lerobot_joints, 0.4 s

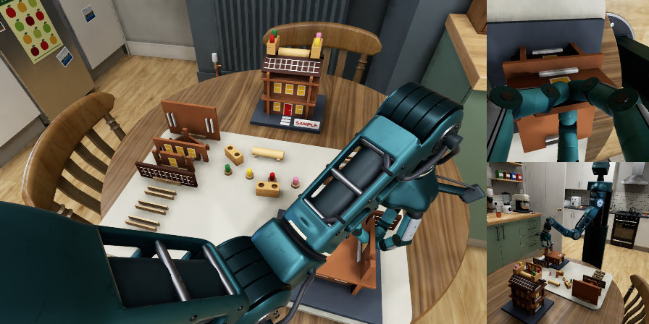R joints 47 27 99 0 -101 167, 354 -332 145, -27 7 -96, -77 58 27, 1, tips 0 -6 149, 5 3 151, -13 8 152. Torso joints 661. Base. Camera 100 -176 588, 66 15 -74, 17 -98 -5
{"j1.pos": 47.4, "j2.pos": 27.2, "j3.pos": 99.2, "j4.pos": -0.2, "j5.pos": -101.2, "j6.pos": 166.6, "grip.pos": 1, "thumb_x.pos": 0.0, "thumb_y.pos": -5.9, "thumb_z.pos": 148.8, "index_x.pos": 5.2, "index_y.pos": 3.0, "index_z.pos": 150.9, "middle_x.pos": -13.1, "middle_y.pos": 7.6, "middle_z.pos": 151.8, "t1.pos": 661.1, "forward.pos": 0.0, "left.pos": 0.0, "turn_left.pos": 0.0}

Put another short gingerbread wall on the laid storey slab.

{"j1.pos": 47.3, "j2.pos": 26.9, "j3.pos": 99.3, "j4.pos": -0.3, "j5.pos": -101.0, "j6.pos": 166.6, "grip.pos": 16, "thumb_x.pos": 0.0, "thumb_y.pos": -21.4, "thumb_z.pos": 153.3, "index_x.pos": 18.8, "index_y.pos": 10.6, "index_z.pos": 152.9, "middle_x.pos": -17.6, "middle_y.pos": 9.9, "middle_z.pos": 152.8, "t1.pos": 661.0, "forward.pos": 0.1, "left.pos": 0.0, "turn_left.pos": 0.0}
